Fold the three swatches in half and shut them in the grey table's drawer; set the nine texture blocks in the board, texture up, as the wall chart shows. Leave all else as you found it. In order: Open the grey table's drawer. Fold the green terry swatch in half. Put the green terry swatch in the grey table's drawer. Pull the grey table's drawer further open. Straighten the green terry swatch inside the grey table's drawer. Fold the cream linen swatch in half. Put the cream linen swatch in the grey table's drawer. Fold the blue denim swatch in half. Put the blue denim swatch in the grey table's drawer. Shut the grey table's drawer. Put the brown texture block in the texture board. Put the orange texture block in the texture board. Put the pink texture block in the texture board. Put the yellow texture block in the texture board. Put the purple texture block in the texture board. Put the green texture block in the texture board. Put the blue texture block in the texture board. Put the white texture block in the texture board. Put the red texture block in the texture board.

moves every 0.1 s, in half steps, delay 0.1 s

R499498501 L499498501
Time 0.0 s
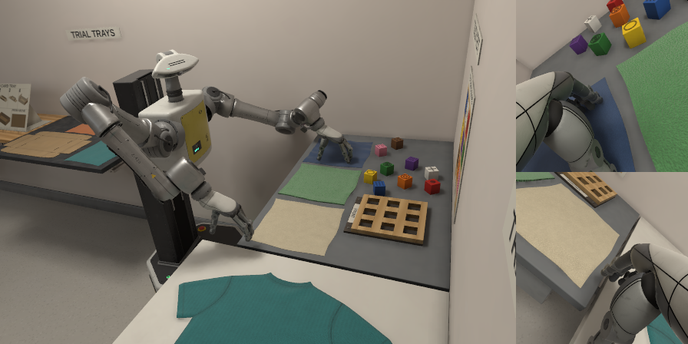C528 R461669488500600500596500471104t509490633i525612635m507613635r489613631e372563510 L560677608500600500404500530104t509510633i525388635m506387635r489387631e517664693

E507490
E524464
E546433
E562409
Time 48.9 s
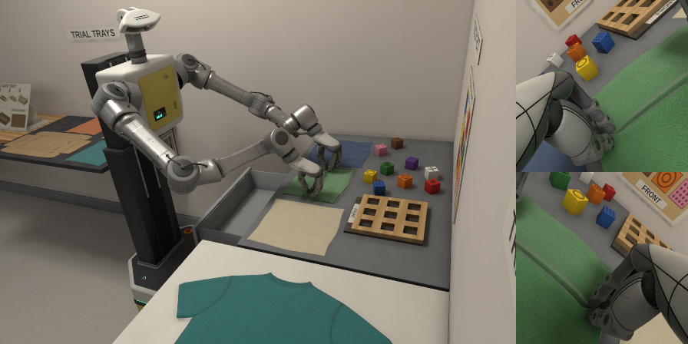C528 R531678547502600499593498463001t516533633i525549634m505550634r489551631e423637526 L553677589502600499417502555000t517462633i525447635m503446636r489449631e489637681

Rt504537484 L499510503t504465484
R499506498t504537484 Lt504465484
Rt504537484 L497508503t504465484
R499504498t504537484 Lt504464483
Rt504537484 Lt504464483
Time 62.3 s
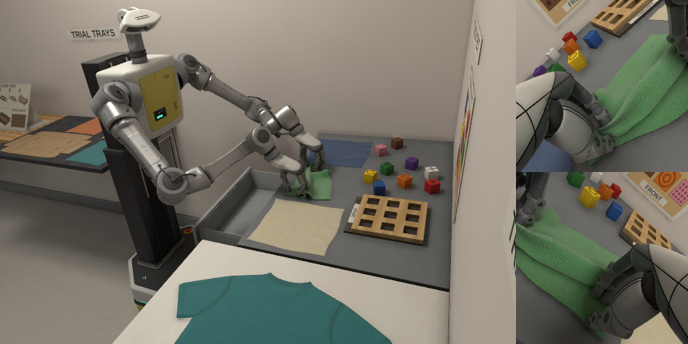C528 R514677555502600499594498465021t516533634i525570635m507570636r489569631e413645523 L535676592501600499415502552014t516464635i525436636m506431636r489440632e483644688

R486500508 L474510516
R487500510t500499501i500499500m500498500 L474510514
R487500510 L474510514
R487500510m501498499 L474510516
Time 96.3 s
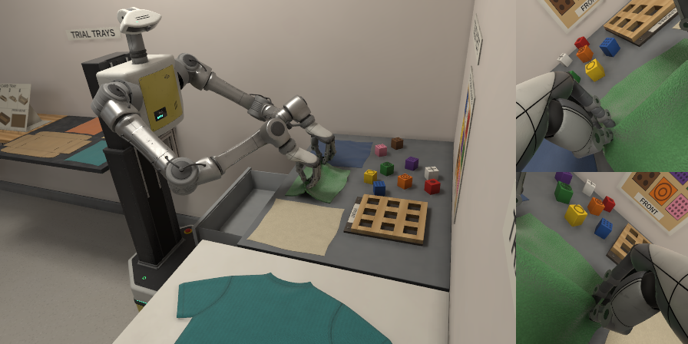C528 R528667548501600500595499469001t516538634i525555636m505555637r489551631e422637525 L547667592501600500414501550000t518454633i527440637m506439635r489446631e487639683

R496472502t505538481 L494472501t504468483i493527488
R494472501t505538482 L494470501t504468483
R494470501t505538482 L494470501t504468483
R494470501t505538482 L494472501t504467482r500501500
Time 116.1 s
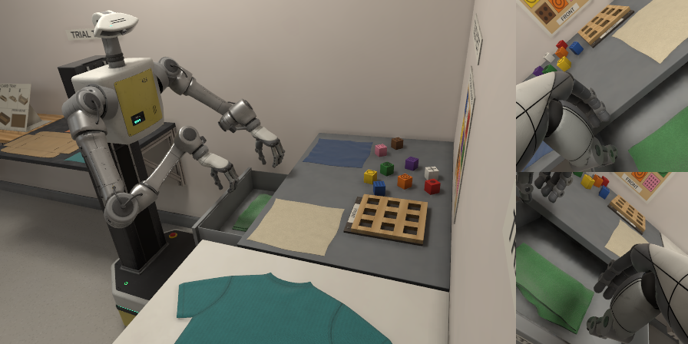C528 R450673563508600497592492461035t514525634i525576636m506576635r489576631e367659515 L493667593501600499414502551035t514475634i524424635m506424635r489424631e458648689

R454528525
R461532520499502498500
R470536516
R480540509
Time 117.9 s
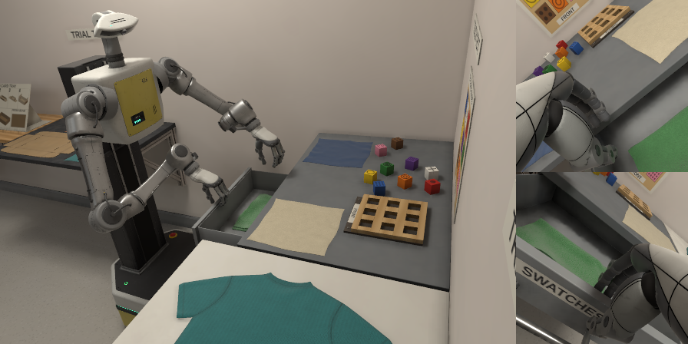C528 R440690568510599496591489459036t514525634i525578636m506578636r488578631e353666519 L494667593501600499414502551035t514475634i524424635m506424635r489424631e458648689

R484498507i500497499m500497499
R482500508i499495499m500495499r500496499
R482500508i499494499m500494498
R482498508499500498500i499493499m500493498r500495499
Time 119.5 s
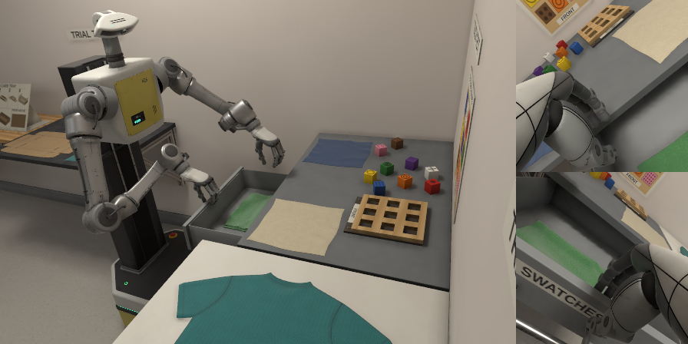C528 R431690572513599494590485459034t514526634i525575635m506575635r489575631e347668520 L494667593501600499414502551035t514475634i524424635m506424635r489424631e458648689

R482498508
R482498508r499498499
R482498508m500495498
R484498507499500498500
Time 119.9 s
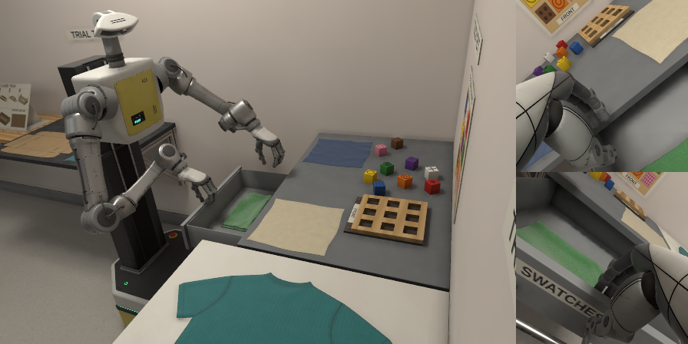C528 R428690573514599494590485459034t514526634i525575635m506576635r489576631e345668521 L494667593501600499414502551035t514475634i524424635m506424635r489424631e458648689

R484498507r500498500
R484498507
R484498507i500495499m500495498
R485498507499500498500r500498500
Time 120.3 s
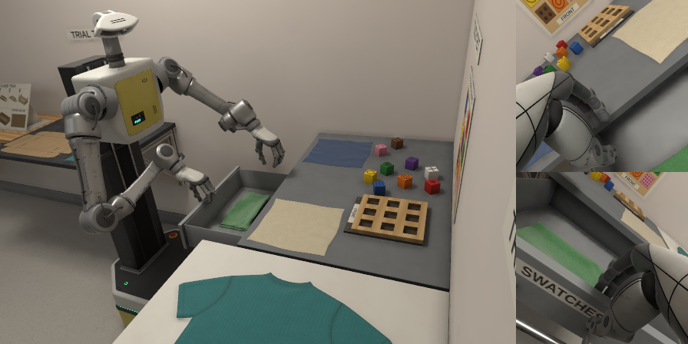C528 R426690574515599493590484459034t514526634i525576635m506576635r488576631e343669522 L494667593501600499414502551035t514475634i524424635m506424635r489424631e458648689

R487498506
R489498505
R491498504i499495499m500495498r500499499
hold
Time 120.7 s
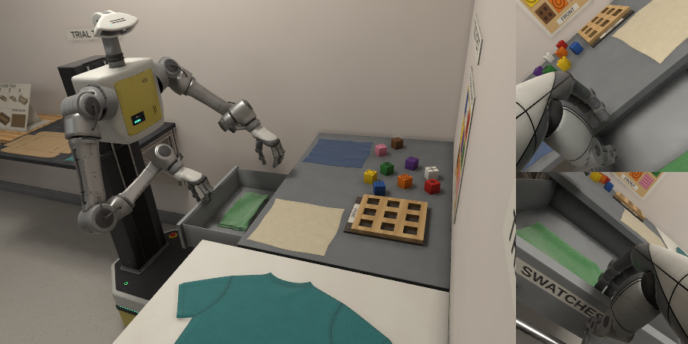C528 R425690575516598493590483460034t514526634i525576635m507576635r488576632e342669522 L494667593501600499414502551035t514475634i524424635m506424635r489424631e458648689

R493498503
hold
Rr501498500
hold
R496496502t500498500i500497499m500497498r500501500 Lt500502500i500497500m500498500r500497500
R499490498t499496500i500500499m500500498r500503500 L494502501501500502500t499504500i500495500m500496500r500495500
R505480496i500501499m500501498r500504500e516496493 L490508502r500496500
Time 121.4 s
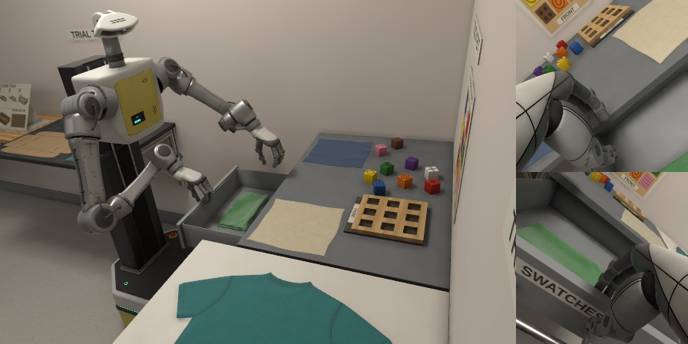C528 R424690575516599493590483460035t514525634i525576635m507576635r489577631e342669522 L494667593501600499414502551036t514475634i524424635m506423635r489423631e458648689

R506468495501500502500r500503500e523494492 L488514503503498501500
R505460496i500503501m500503502e527496496 L486518504503498503500
R505452496502498504500i500503501m500503502 L484522503
R508452494502496505500 L482526504502498504500
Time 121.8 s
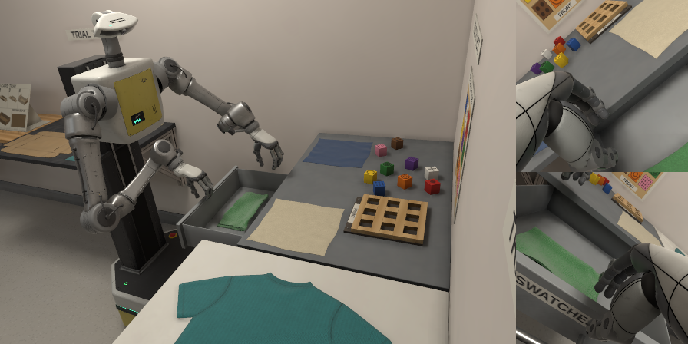C528 R426684574515599494590484460041t514522634i525579635m507579635r489581631e347668521 L491670593499600501413499550043t514479634i525419635m506420635r489419631e456650689

R523466487502496505500i500501500 L482526504502498504500
R536484482503498507500 L482526504502498505500
R546494477503498507500e536482482 L482526504
R550500475503496507500e537478479 L483526506502500504500
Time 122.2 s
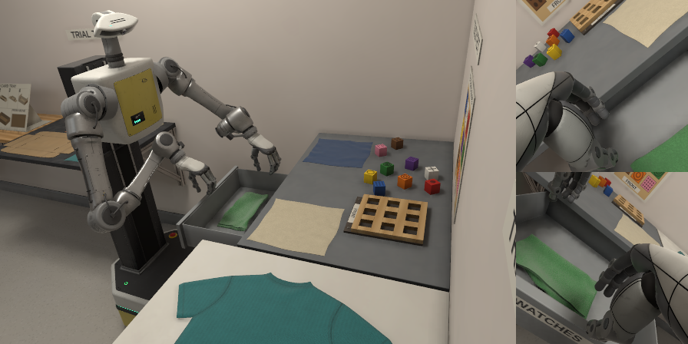C528 R431678571509599496592490461042t514522634i525580635m507580635r489581631e354666519 L487676594496600502413496549043t514479634i525419635m506420635r489419631e453653689

R551502472502496508500e532478479 L486528504503500503500
R549502473503496507500e532480483 L488528503503500503500
R551500472503496507500e532480483 L490528502502500504500
R549502473503498507500e531480486 L491530504
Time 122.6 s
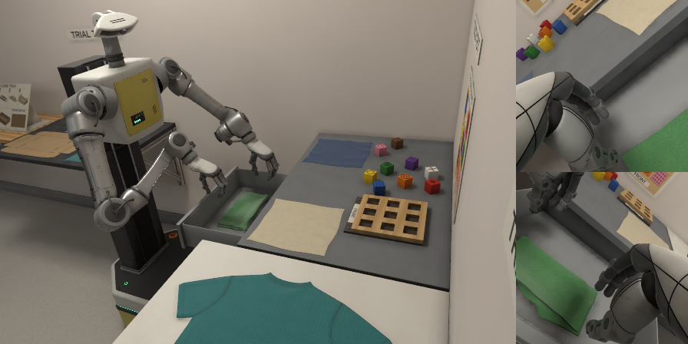C528 R442679566503600499593497464042t514522634i525580635m507580635r489581631e361662516 L485682595494600504413493549043t514479634i525419635m506420635r489419631e451655690

R549502473503498507500 L494530505501500502500
R549504473503496507500 L494530505501500502500
R547508474503496507500 L493530503502500504500
R543516478502498505500 L493530503
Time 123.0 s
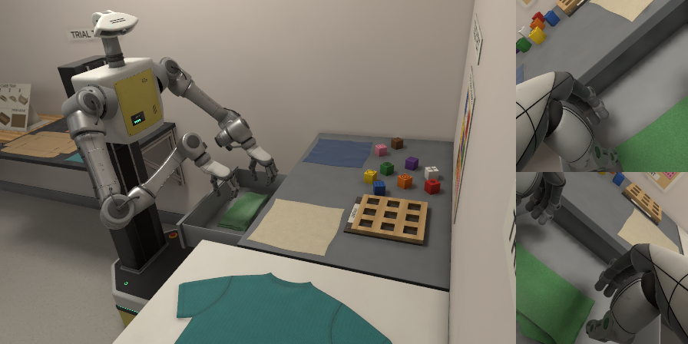C528 R451680561497600501594503466042t514522634i525580635m507580635r489581631e366658514 L484688596492600504413491549043t514479634i525419635m506420635r489419631e449657691

R532532483502500505500 L493530503501500502500
R525542488502500504500 L493530503501500502500
R520548491502500504500 L495530502
R520550491502500504500 L496530502
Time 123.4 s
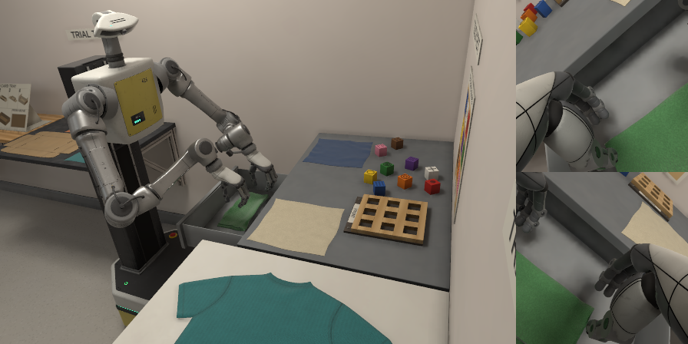C528 R459686557492600503594508467042t514522634i525580635m507580635r489581631e369657514 L482695596490599505413489549043t514479634i525419635m506420635r489419631e447659691

R518552492e504502505 L496530502500500500500e496504500
R513550494501500502500 L498530501
R505548496 L498528501
R500544500 L498524501
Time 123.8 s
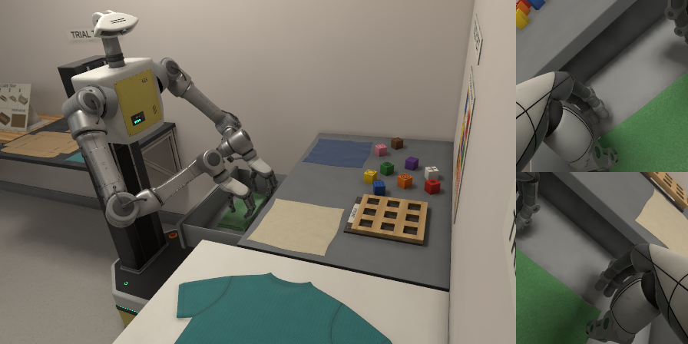C528 R463697555489599504594511467042t514522634i525580635m507580635r489581631e370658515 L482702596490599506413488549043t514479634i524419635m506420635r489419631e445660692

R498538501 L498520501
R498530501 L498516501
R498522501 L498512501
R498514501 L498506501
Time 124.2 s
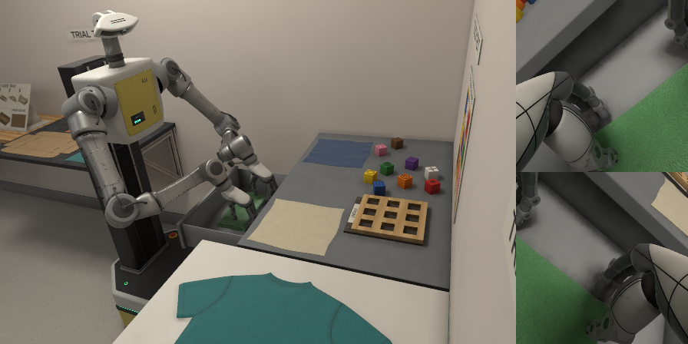C528 R463706555489599504594512467042t514522634i525580635m507580635r489581631e368660517 L482707596490599506413488549043t514479634i525419635m506420635r489419631e443661692

hold
L500500500
hold
hold
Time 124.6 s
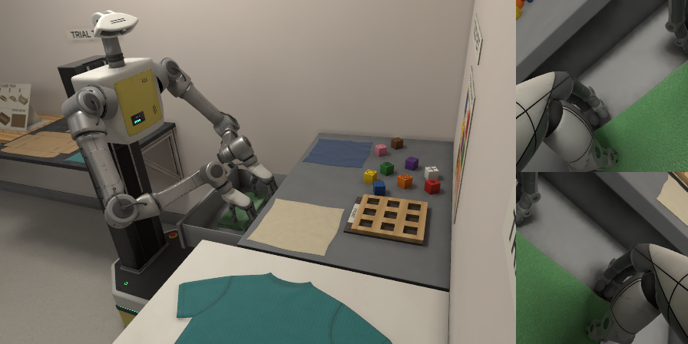C528 R463708555489599504594511467042t514522634i525580635m507580635r489581631e367661518 L482708596490599506413489549043t514479634i524419635m506420635r489419631e443661692

L498498501
R498502501 L496502502
L496506502
R498502501 L498506501
L498504501
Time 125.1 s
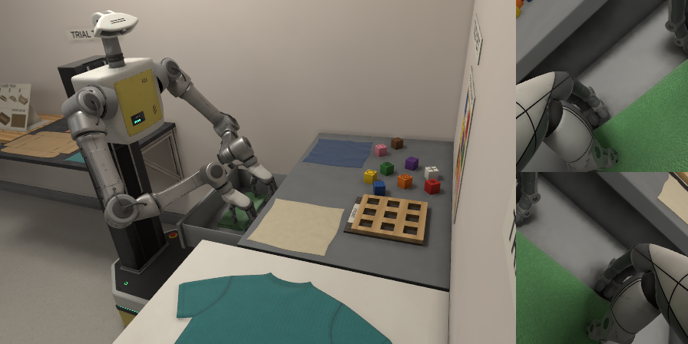C528 R463708555489599504594511467042t514522634i525580635m507580635r489581631e367661518 L482709596490599506413489549043t514479634i525419635m506420635r489419631e443662692

R498500501 L498500501
R498500501
L498498501
L498500501
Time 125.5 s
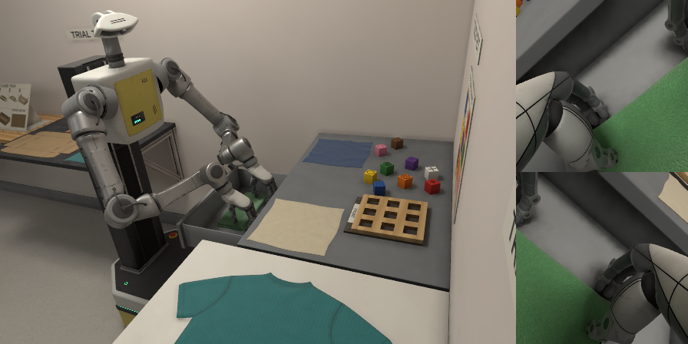C528 R463709555489599504594511467042t514522634i525580635m507580635r489581631e367661518 L482709596490599506413489549043t514479634i524419635m506420635r489419631e442662692

hold
R498500501 L498500501
hold
hold
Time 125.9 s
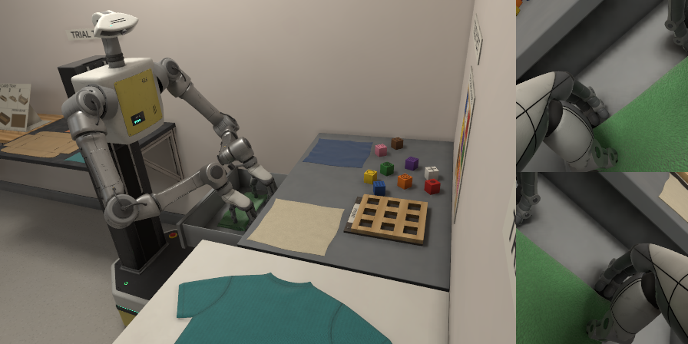C528 R463709555489599504594511467042t514522634i525580635m507580635r489581631e367661518 L482709596490599506413489549043t514479634i524419635m506420635r489419631e442662692

hold
R500500500 L500500500
R498502501 L498502501
R498504501 L498504501
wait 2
